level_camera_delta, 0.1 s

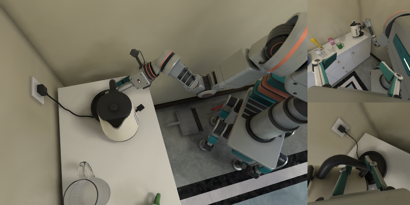R -130 675 364, -81 56 -14, 18 48 86, 47. L 680 384 31, -81 52 27, 47 29 83, 144. Camera 1621, 6 91 42, 100 -6 0

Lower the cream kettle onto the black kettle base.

R477500549496503500496 L501500500
